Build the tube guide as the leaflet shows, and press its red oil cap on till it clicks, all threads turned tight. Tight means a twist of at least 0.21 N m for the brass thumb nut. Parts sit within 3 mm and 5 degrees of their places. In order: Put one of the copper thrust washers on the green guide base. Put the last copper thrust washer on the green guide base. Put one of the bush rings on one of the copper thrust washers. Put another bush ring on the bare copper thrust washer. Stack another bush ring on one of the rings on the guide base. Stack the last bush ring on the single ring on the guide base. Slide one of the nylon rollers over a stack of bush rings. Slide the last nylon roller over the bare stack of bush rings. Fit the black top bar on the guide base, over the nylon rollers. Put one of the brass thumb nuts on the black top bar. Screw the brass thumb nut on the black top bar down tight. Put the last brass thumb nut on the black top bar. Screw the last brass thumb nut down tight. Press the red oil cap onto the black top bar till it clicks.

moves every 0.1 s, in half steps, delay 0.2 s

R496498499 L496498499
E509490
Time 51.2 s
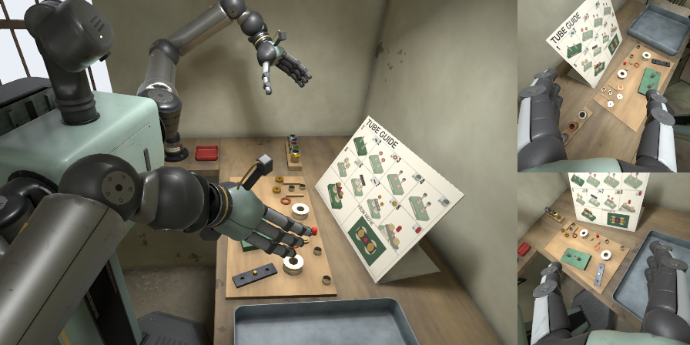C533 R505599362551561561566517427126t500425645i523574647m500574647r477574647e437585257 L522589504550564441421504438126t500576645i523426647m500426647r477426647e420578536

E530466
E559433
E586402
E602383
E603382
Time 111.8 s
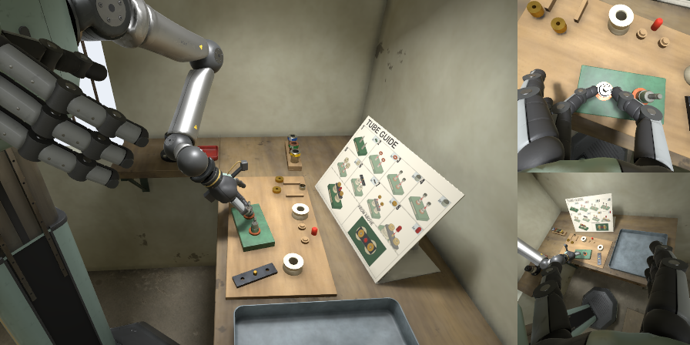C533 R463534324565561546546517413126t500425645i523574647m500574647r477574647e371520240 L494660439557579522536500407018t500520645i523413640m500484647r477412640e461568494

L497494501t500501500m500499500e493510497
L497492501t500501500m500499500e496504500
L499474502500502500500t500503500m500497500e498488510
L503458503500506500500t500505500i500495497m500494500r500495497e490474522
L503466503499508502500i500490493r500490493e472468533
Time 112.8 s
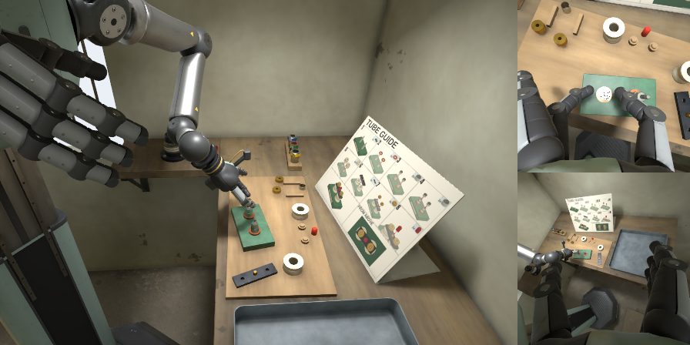C533 R463534324565561546546517413126t500425645i523574647m500574647r477574647e371520240 L495652439557581515525500403031t500526645i523401632m500477647r477400632e450560504

L506488507499512502500i500496496e432504519
L505488509500510500500i500497498e434506514
L505488509500510500500e436508510
L504488506499512502500i500496496e438510507
L506488507499512502500i500498498e439512503
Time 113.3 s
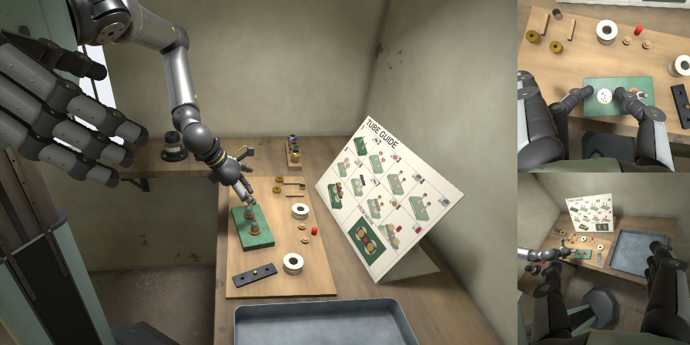C533 R463534324565561546546517413126t500425645i523574647m500574647r477574647e371520240 L496649441557582509515500401031t500526645i523399631m500477647r477397629e432561509

L509488513501520503500e418524496
L516490518502530505500e407536486
L516490523501534507500e429532483
L520490524500540509500e467518490
L524494529503552512500e502508496
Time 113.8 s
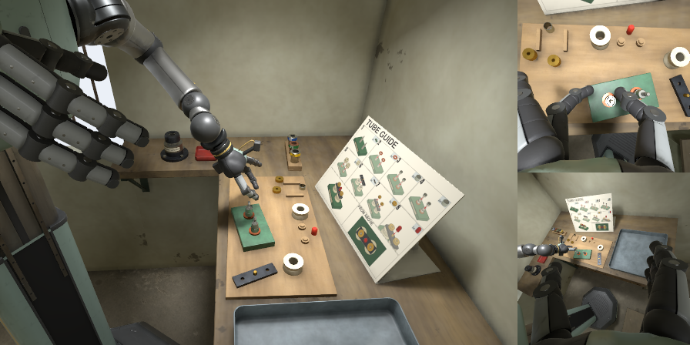C533 R463534324565561546546517413126t500425645i523574647m500574647r477574647e371520240 L500647444554584497493501400031t500526645i523397629m500477647r477397629e411568507

L530498531505562513500e524510496
L532500532508564512500e538518493
L530498531508564512500e552522491
L529496529510564511500e573500498
L528498526511566509500
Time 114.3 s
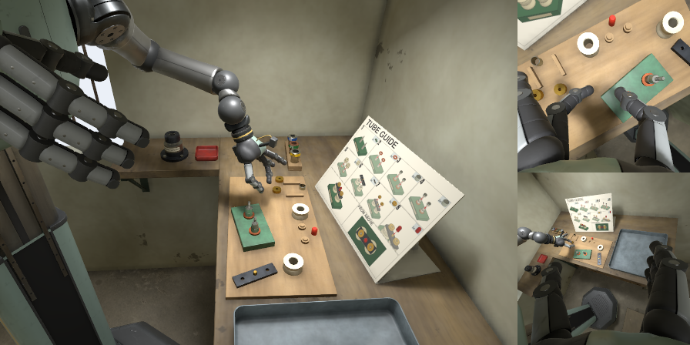C533 R463534324565561546546517413126t500425645i523574647m500574647r477574647e371520240 L508646452536590475442501419031t500526645i523397629m500477647r477397629e417572505

L526500525511566509500
L528498526512564508500
L529498524515564505500
L527498523514564502500
L525498522514566502500e593424490
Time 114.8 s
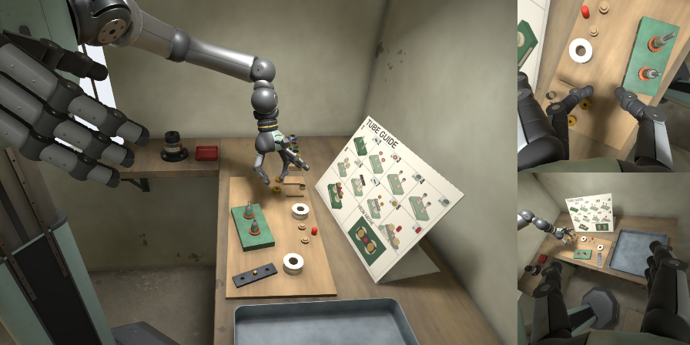C533 R463534324565561546546517413126t500425645i523574647m500574647r477574647e371520240 L516646459512595471405502468031t500526645i523397629m500477647r477397629e442560507

L523496522513562500500e591416484
L519496517512548499500e567432482
L511496514510536498500e545458483
L509496513508532497500e526494486
L510496516508536497500e516526485
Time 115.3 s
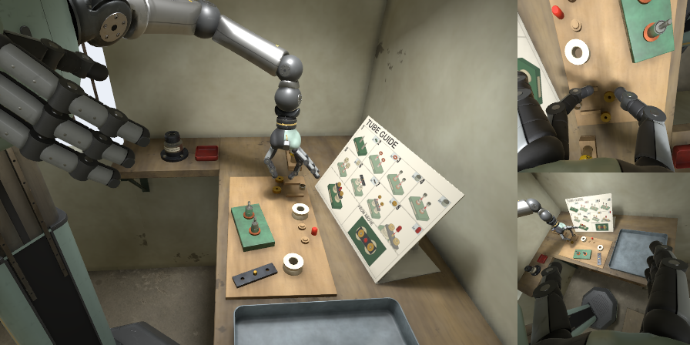C533 R463534324565561546546517413126t500425645i523574647m500574647r477574647e371520240 L522646464498598480402502517031t500526645i523397629m500477647r477397629e461543503

L515500516509548495500e517536481
L522498519511560494500e522534477
L525498522512564492500
L526498521511566490500
L525498522510564487500
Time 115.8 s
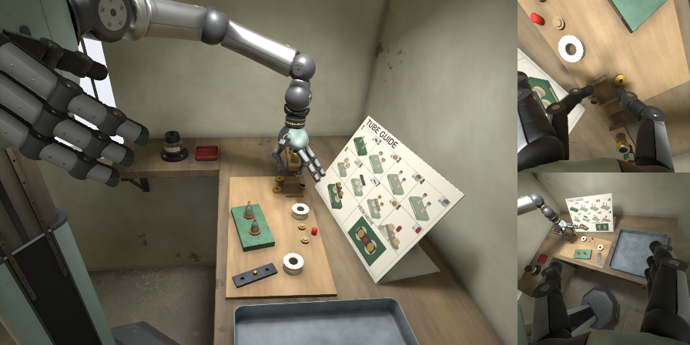C533 R463534324565561546546517413126t500425645i523574647m500574647r477574647e371520240 L528646470495599490421503561031t500526645i523397629m500477647r477397629e466549499

L524498524508564486500
L525502527507566485500
L525510527507566485500
L521520525504564486500
L520528523502564486500
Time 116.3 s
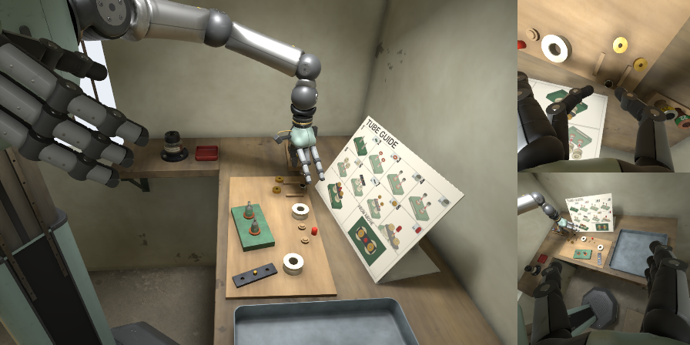C533 R463534324565561546546517413126t500425645i523574647m500574647r477574647e371520240 L536648477504600498471503596031t500526645i523397629m500477647r477397629e468549498

L514538517500564485500
L508546512499562484500
L502546505497552488500
L499540502498538490500
L499522497498520495500
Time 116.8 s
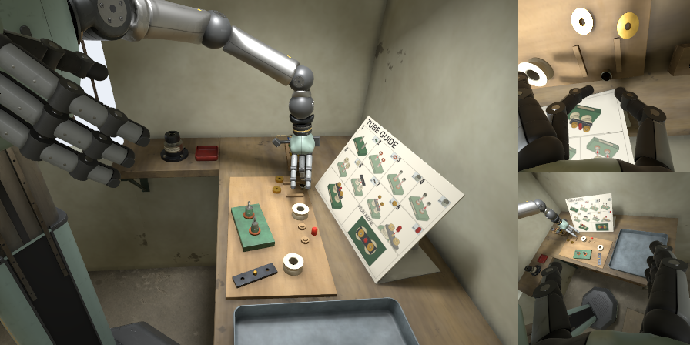C533 R463534324565561546546517413126t500425645i523574647m500574647r477574647e371520240 L540659482513599492528504596031t500526645i523397629m500477647r477397629e467551498

L496504498
hold
hold
hold
hold
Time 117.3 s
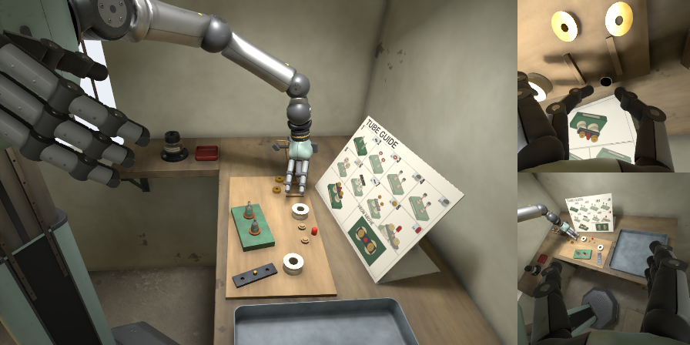C533 R463534324565561546546517413126t500425645i523574647m500574647r477574647e371520240 L540662481514598490536504593031t500526645i523397629m500477647r477397629e466552498

hold
L496496500
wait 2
L497516501501510498500
L498532504501516498500
L499532502501514498500
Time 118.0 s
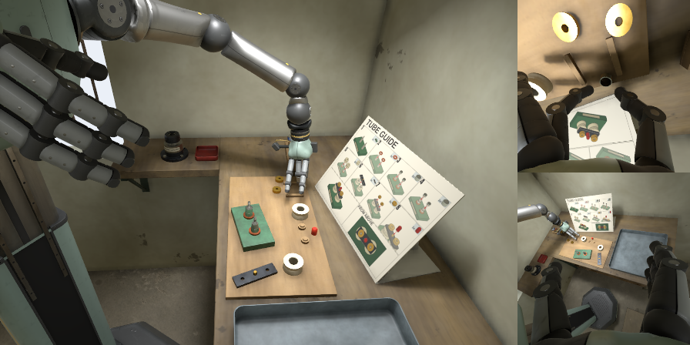C533 R463534324565561546546517413126t500425645i523574647m500574647r477574647e371520240 L540663482514598490539504592031t500526645i523397629m500477647r477397629e466553497

L500520500501510498500
L496510498500506500500
hold
hold
hold
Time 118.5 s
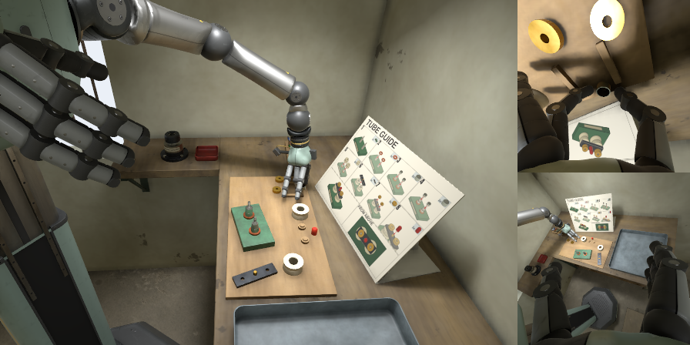C533 R463534324565561546546517413126t500425645i523574647m500574647r477574647e371520240 L540668482514598489546503589031t500526645i523397629m500477647r477397629e467557495

Lt500497500m500503500
Lt500494500m500506500
L496500498500500500500
L496500498t500494500m500506500
Lt500494500m500506500
Lt500494500m500506500
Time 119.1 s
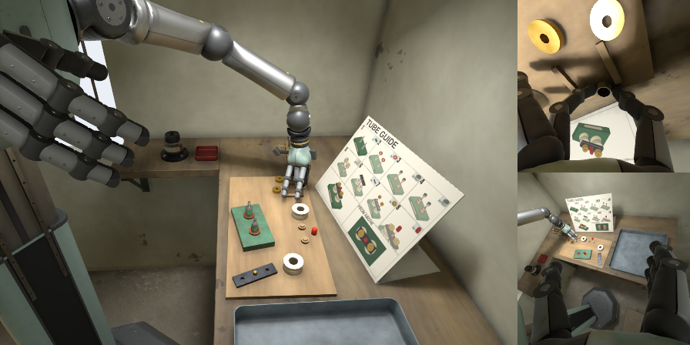C533 R463534324565561546546517413126t500425645i523574647m500574647r477574647e371520240 L540668482514598489546503589021t500521645i523397629m500482647r477397629e467558495

Lt500497498m500504498
Lt500494497i500504503m500509496r500503503
Lt500491496i500506505m500514494r500506505
Li500506505r500506505
L496498498t500491497i500506505r500506505
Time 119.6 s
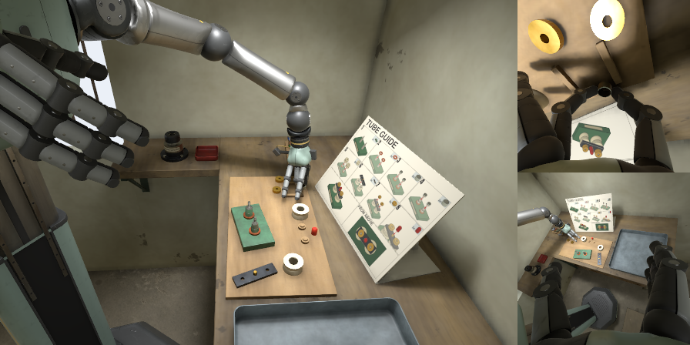C533 R463534324565561546546517413126t500425645i523574647m500574647r477574647e371520240 L540669482514598489546503589017t500520645i523400631m500484647r477399631e467558495

L496490498i500506505r500506505
L496478500i500507505r500506505
L497456501502498501500t500494498i500507504m500509496r500506505
L496438498503492503500t500496499i500506504m500506498r500503502
L491422487504484511500i500505503r500500499
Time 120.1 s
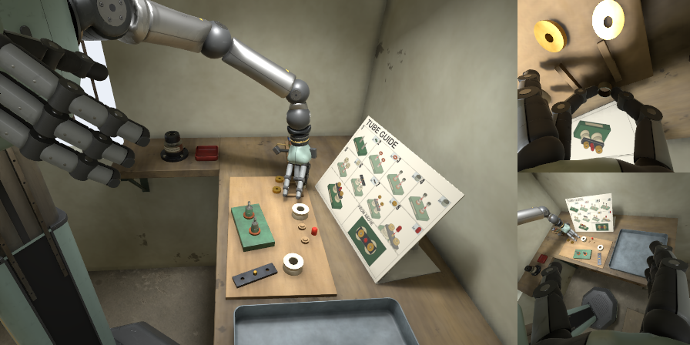C533 R463534324565561546546517413126t500425645i523574647m500574647r477574647e371520240 L540664482514599490546503589017t500520645i523410639m500485647r477408638e467554497

L481416474504476515500r500497498
L466434449505470518500t500495499i500501500
L451462429505468518500t500494498i500501500m500509497
L444482420503464517500t500493498i500502501m500510496r500498499
L443494417502462514500i500504502m500511496r500501501
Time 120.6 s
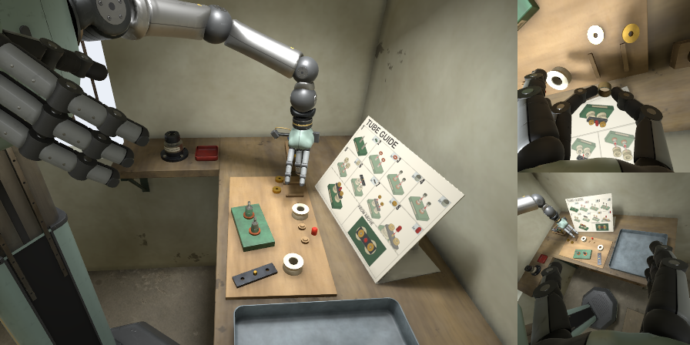C533 R463534324565561546546517413126t500425645i523574647m500574647r477574647e371520240 L534647472503600496524503597018t500520645i523414641m500484647r477408638e468547498

L443498417500460509500t500492497i500506503m500512495r500502502
L441498418499460502500t500491497m500513495e498508499
L440498420500460496500i500504502r500502501e497500503
L437496416502458492500r500502501
L437498416501460487500i500502501r500504502
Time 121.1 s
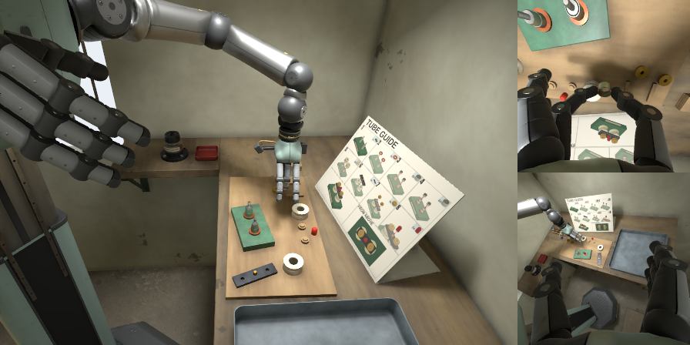C533 R463534324565561546546517413126t500425645i523574647m500574647r477574647e371520240 L519647450499600497487503599017t500519645i523420644m500485646r477410639e468550497

L439500417503464484500r500505503e505532485
L441500418505468485500e519542469
L446500420507472485500r500505502e531546457
L458504439505480489500e532538455
L471508458503488493500e523528464
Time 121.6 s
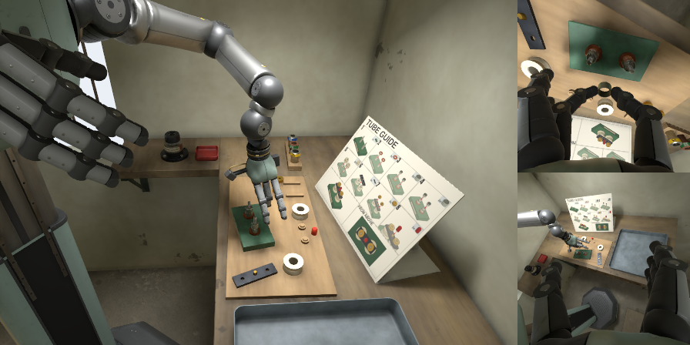C533 R463534324565561546546517413126t500425645i523574647m500574647r477574647e371520240 L503647428513599503457503590017t500519645i523422645m500485646r477416643e471558492

L482506481t500492498m500511496r500504502e512518479
L492502494500498500500t500495499m500507498r500502501e504508491
Lt500496499i500496498m500506498r500498499
Li500494497r500495497
Li500493496r500493497
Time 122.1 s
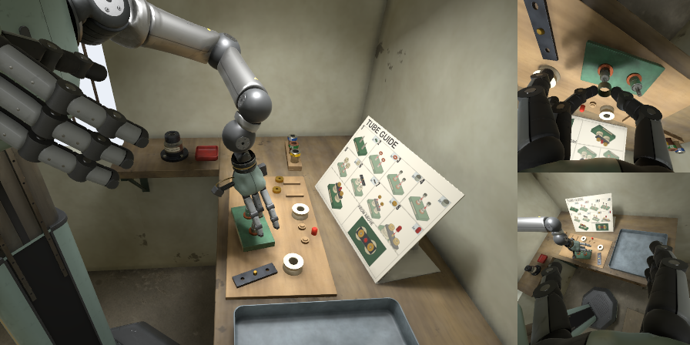C533 R463534324565561546546517413126t500425645i523574647m500574647r477574647e371520240 L500649422516599505452503588018t500520645i523421645m500484647r477420644e474562487

Li500494497r500494497
L499500502
L499500502
hold
Li500499499r500499499
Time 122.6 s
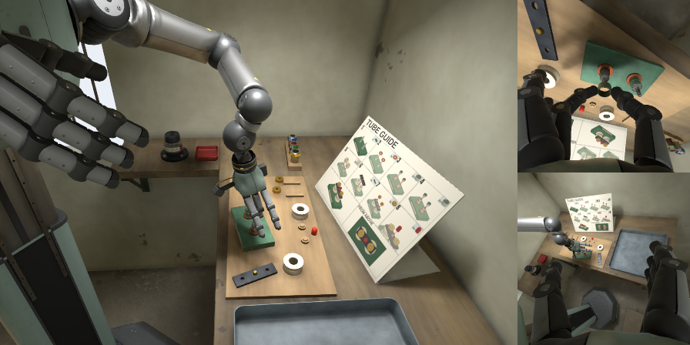C533 R463534324565561546546517413126t500425645i523574647m500574647r477574647e371520240 L500649422516599505452503588018t500520645i523413640m500484647r477413640e474562487

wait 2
L502504501
L504510500e506498496
L502520501e507496494
L500528500e502504495
L497526501
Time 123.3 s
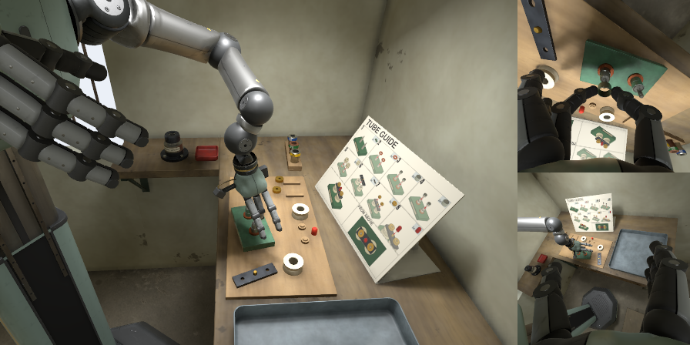C533 R463534324565561546546517413126t500425645i523574647m500574647r477574647e371520240 L501651422516599505452503588018t500520645i523412640m500484647r477412640e475561487

L497518501
L498512499
L498512499
L497514501
L497514501
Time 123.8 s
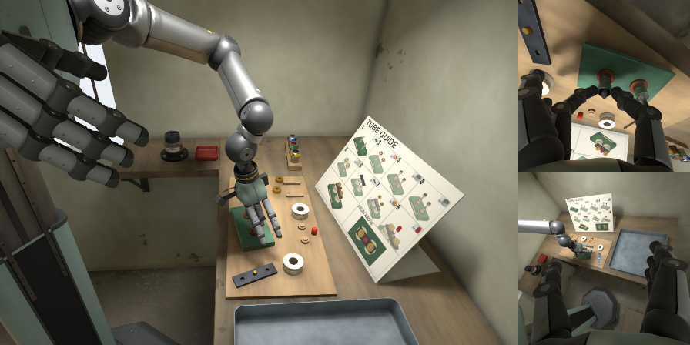C533 R463534324565561546546517413126t500425645i523574647m500574647r477574647e371520240 L501657422516599505452503588018t500520645i523412640m500484647r477412640e474563486

L497510501
hold
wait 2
L498498499t500498499m500503499
L498496499t500500499m500501500
Lt500501500m500499500
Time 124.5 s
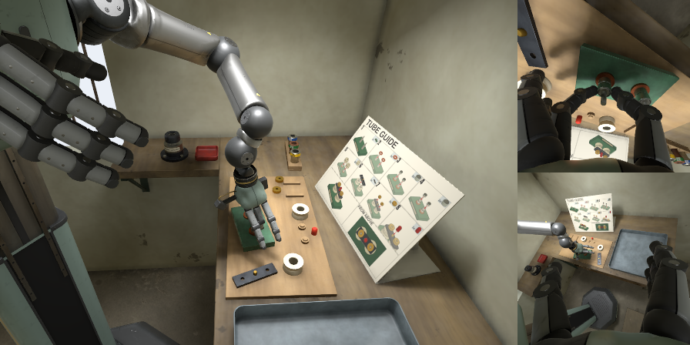C533 R463534324565561546546517413126t500425645i523574647m500574647r477574647e371520240 L501659422516599505452503588018t500520645i523412640m500484647r477412640e474564486

L499496502t500501500
L499494502t500501500m500499500
L499490502t500502500m500499500
L503476503499498502500t500505500i500499499m500495500r500499499
L509462509497494507500t500508500i500492495m500491500r500493495
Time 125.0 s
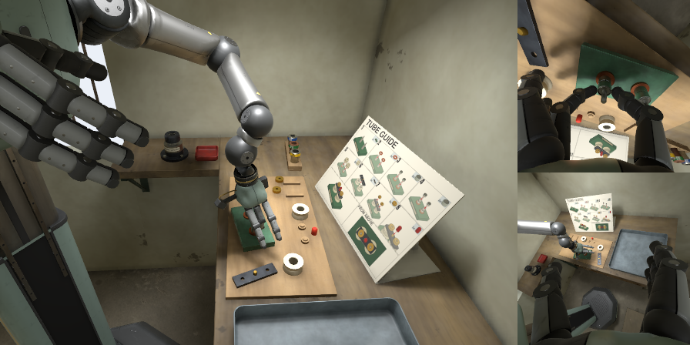C533 R463534324565561546546517413126t500425645i523574647m500574647r477574647e371520240 L501658422516599505452503588022t500522645i523412640m500482647r477412640e474563486

L519464515485486524500t500510500i500489493m500489500r500490493
L526472521473476540500t500511500i500489492m500488500r500489492
L529480524465470548500t500512500i500492494m500488500r500491494
L530488525463468547500t500510500i500495496m500490500
L530494525461466542500r500497498
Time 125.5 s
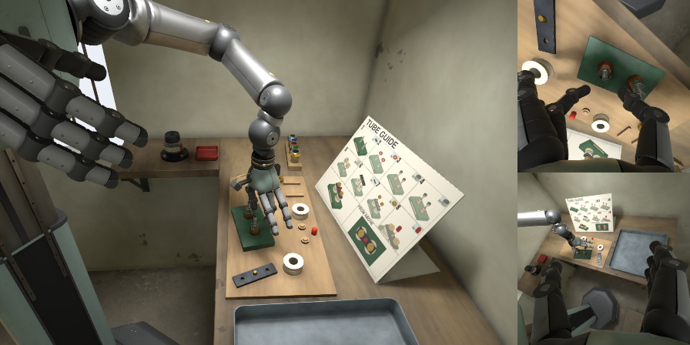C533 R463534324565561546546517413126t500425645i523574647m500574647r477574647e371520240 L506651426491599489437503578047t500533645i523401632m500468647r477401632e474555491

L529496524458464538500i500499499r500499499
L526498525458462534500
L526500525458460529500
L525502527458454525500r500498498
L525502527460450519500
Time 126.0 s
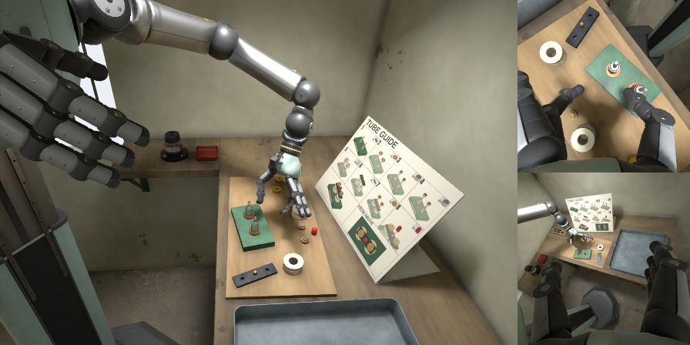C533 R463534324565561546546517413126t500425645i523574647m500574647r477574647e371520240 L514650432471579446414502550060t500540645i523398629m500462647r477400631e473557491

L523500526466450511500e467510524
L520500524473452507500e455506532
L519498522480456504500
L518498519488460501500
L517498516492462498500
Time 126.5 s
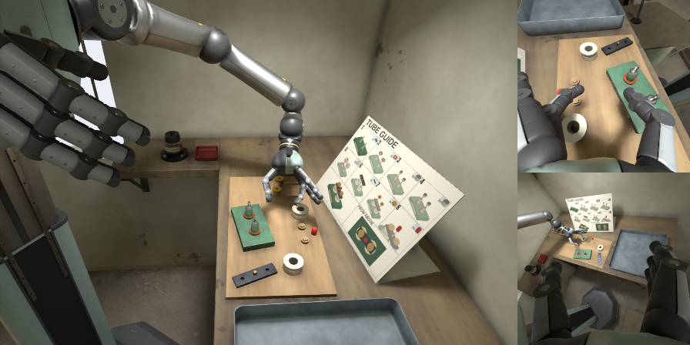C533 R463534324565561546546517413126t500425645i523574647m500574647r477574647e371520240 L521650439494557418400501508060t500540645i523398629m500462647r477399631e463560497

L517498516494460499500
L523504522499450502500
L530510527505440502500
L530522527511434505500
L527532523515436507500
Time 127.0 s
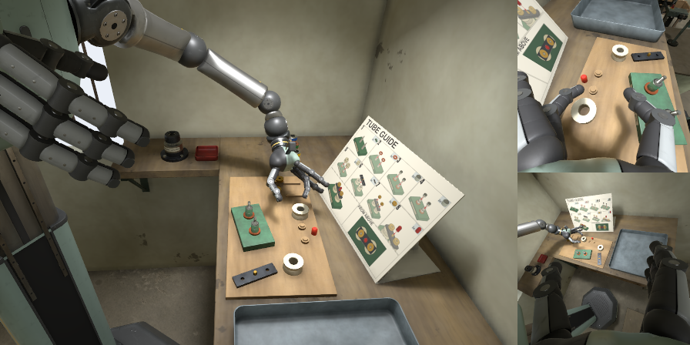C533 R463534324565561546546517413126t500425645i523574647m500574647r477574647e371520240 L529652444529555422406500465060t500540645i523398629m500462647r477399631e442568503

L518540513514448508500
L508540502510462507500
L503526497505480504500
L498510499502494501500
hold
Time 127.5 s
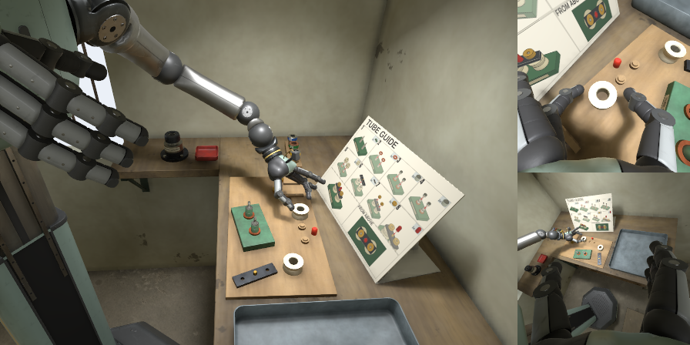C533 R463534324565561546546517413126t500425645i523574647m500574647r477574647e371520240 L534661448553564445429499430060t500540645i523398629m500462647r477399631e429579500

L494498499500500500500
L496496498
L499500497
L500516496
L500532496
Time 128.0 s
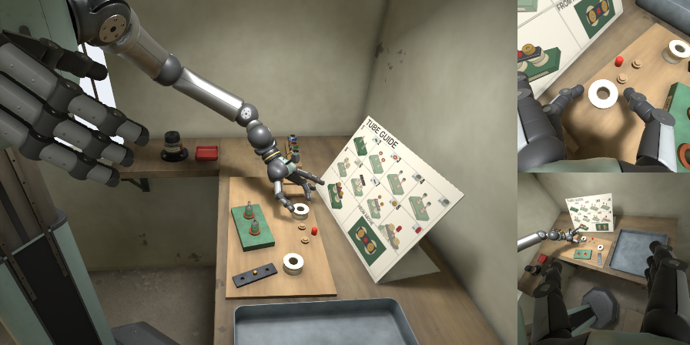C533 R463534324565561546546517413126t500425645i523574647m500574647r477574647e371520240 L534662448554565446429499430060t500540645i523398629m500462647r477399631e429579500

L500532496
L499522497501502498500
L497510501
hold
hold
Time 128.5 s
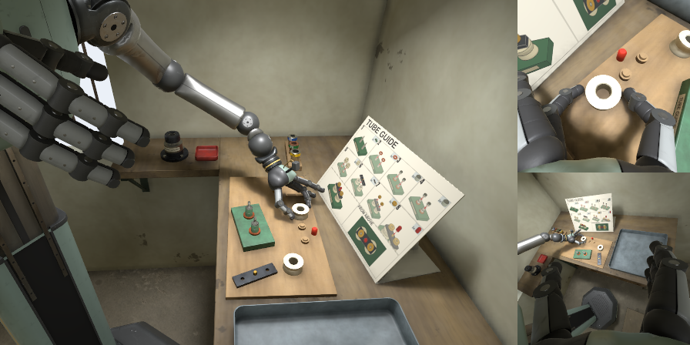C533 R463534324565561546546517413126t500425645i523574647m500574647r477574647e371520240 L534669447553564445428500430060t500540645i523398629m500462647r477399631e431583497

hold
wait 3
L498496499
hold
hold
hold
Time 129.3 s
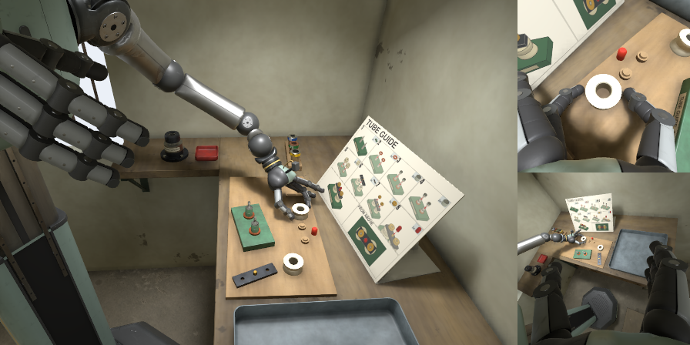C533 R463534324565561546546517413126t500425645i523574647m500574647r477574647e371520240 L534668447553564445428500430060t500540645i523398629m500462647r477399631e431583497

Lt500497500m500504500r500498498
Lt500495500m500505500
Lm500505500
Lt500495500m500506500
Lt500495500m500506500
Lt500494500m500506500
Lt500494499m500506499
Lt500498499m500503499
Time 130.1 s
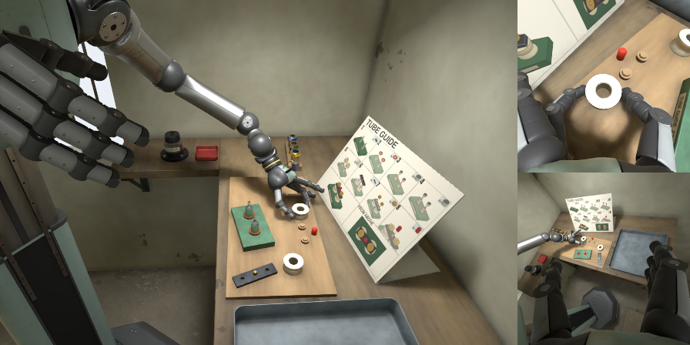C533 R463534324565561546546517413126t500425645i523574647m500574647r477574647e371520240 L534668447553564445428500430046t500534645i523398629m500470647r477400632e431583497

Lt500495499i500502502m500509498r500499499
Lt500491498i500506505m500515496r500502501
Lt500489498m500518495r500505504
Lt500489497i500506505r500506505
L498492499t500488497i500506505m500517495r500505504e505494504
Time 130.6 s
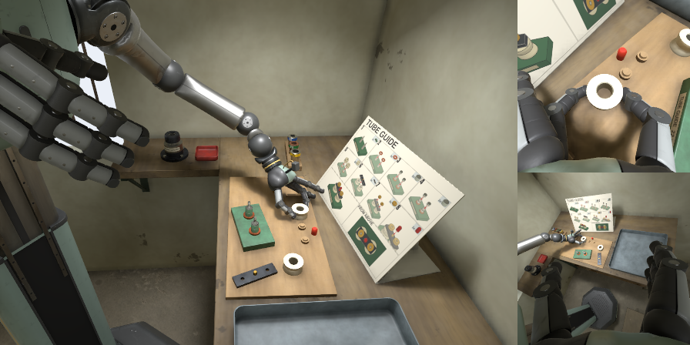C533 R463534324565561546546517413126t500425645i523574647m500574647r477574647e371520240 L534668447553564445428500430041t500532645i523402633m500473646r477404635e431583497

L498484499i500507505r500503502e500490509
L498468499500498500500i500507505r500503502e494486513
L496450500500496500500e485480518
L489430499500492500500i500506504r500502501e470474522
L476416495500486500500e450474523
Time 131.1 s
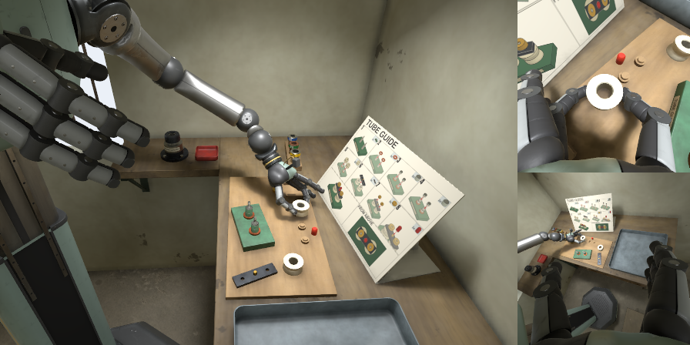C533 R463534324565561546546517413126t500425645i523574647m500574647r477574647e371520240 L534662447554564446430500429041t500531645i523410639m500473646r477410639e429579500

L452426489500480500500r500503502e424482516
L426452484498476499500r500504502e403496502
L408472480498474499500e389504489
L400488478500472500500e383508477
L404496480501474498500r500503501e385506467
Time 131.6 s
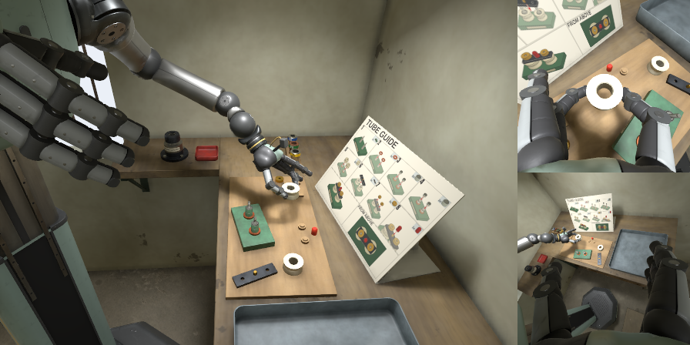C533 R463534324565561546546517413126t500425645i523574647m500574647r477574647e371520240 L520647445563565457444500417041t500531645i523415642m500473646r477415642e407576502

L406500479499478497500r500504502
L418502482498484499500
L438506487500490500500r500504502
L461508493500494500500
L483504499
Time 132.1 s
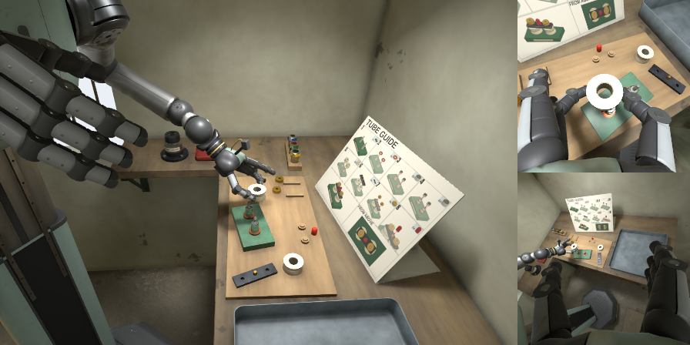C533 R463534324565561546546517413126t500425645i523574647m500574647r477574647e371520240 L497647440570564470460500408041t500531645i523415642m500473646r477420644e381576493

hold
hold
hold
hold
hold
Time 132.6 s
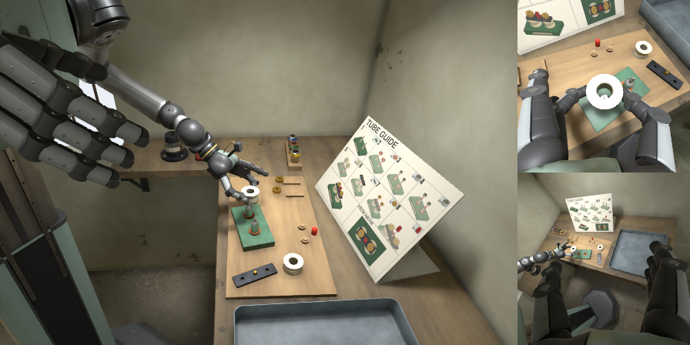C533 R463534324565561546546517413126t500425645i523574647m500574647r477574647e371520240 L495648440571564470461500408041t500531645i523415642m500473646r477421645e378576491

L497500501
hold
hold
hold
L494502495504500502500
L490508493506500501500
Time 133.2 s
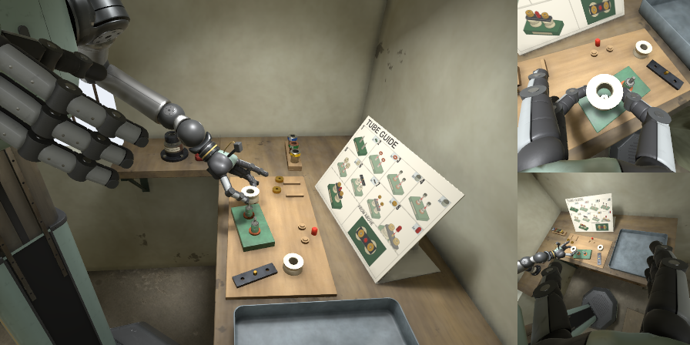C533 R463534324565561546546517413126t500425645i523574647m500574647r477574647e371520240 L495648440571564470461500408041t500531645i523415642m500473646r477421645e378576491

L493522497
L496532498
L500528500
L499522502
L497516501
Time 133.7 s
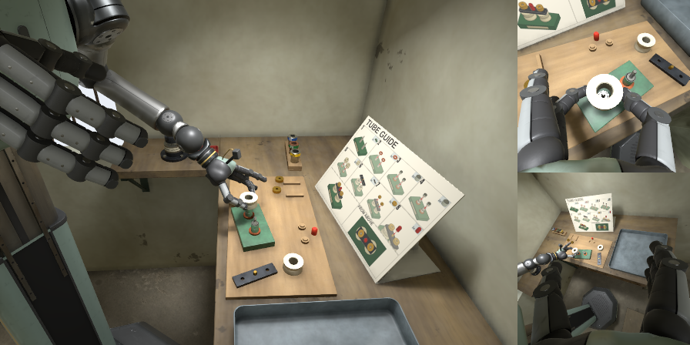C533 R463534324565561546546517413126t500425645i523574647m500574647r477574647e371520240 L494654439570565472461502408041t500531645i523415642m500473646r477421645e378579488

L497514501
L497518501
L497526501
L497526501
L497522501e507508499
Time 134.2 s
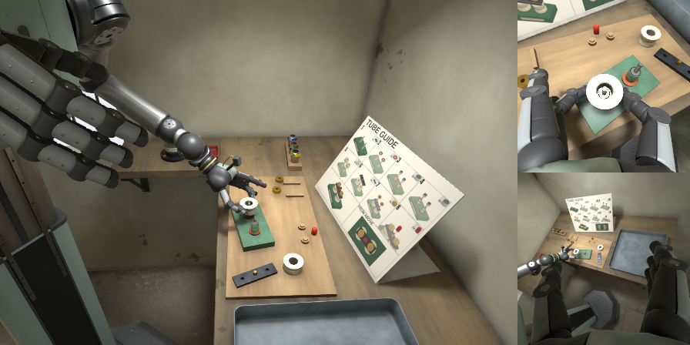C533 R463534324565561546546517413126t500425645i523574647m500574647r477574647e371520240 L494660439570565472461502408041t500531645i523415642m500473646r477421645e379582486

L497512501
hold
hold
hold
L498498499t500494499m500509498
L500496500t500501500m500501500
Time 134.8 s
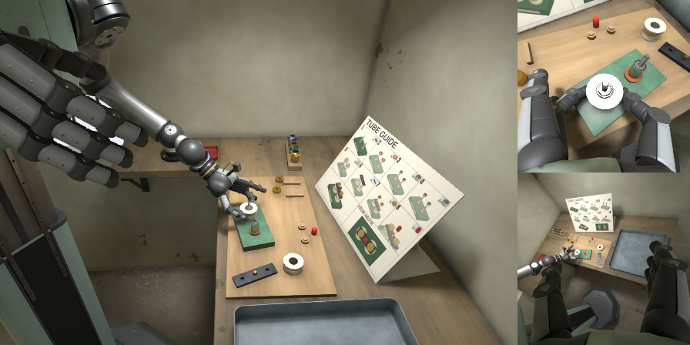C533 R463534324565561546546517413126t500425645i523574647m500574647r477574647e371520240 L494663439570565472461502408040t500531645i523415642m500473646r477421645e379583486

Lm500499500
L499494502t500501500
Lt500501500m500499500
L497492501t500501500
L497476501t500505500i500499499m500495500r500498499
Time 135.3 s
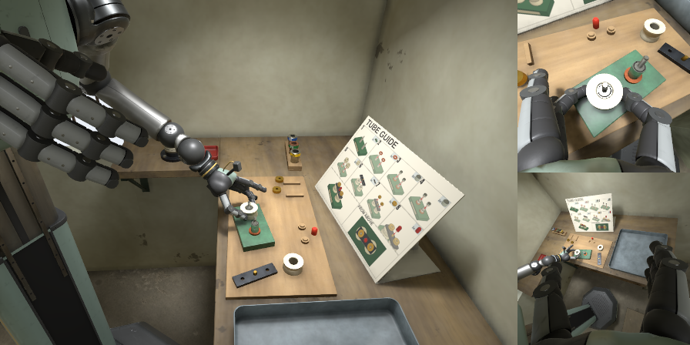C533 R463534324565561546546517413126t500425645i523574647m500574647r477574647e371520240 L494662439570565472461502408044t500533645i523415642m500471647r477421645e379583486

L501458498t500510500i500491494m500489500r500488493
L513440482500498500500t500511500i500490493m500488500r500482489
L523432464t500506500i500489492m500493500r500482488
L538450445500498500500t500501500i500491493m500499500r500487490
L549476430498496499500t500498500i500492493r500492494e547554473
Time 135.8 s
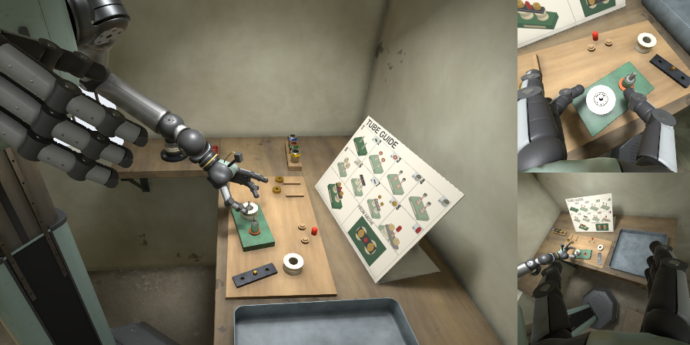C533 R463534324565561546546517413126t500425645i523574647m500574647r477574647e371520240 L497650435570566473462502407064t500542645i523406637m500460647r477406636e380582488

L555492424498496499500i500494495r500495496
L554496421498496499500r500497498
L554498421498494499500
L551498422i500499499
L551504422498496499500e560556435
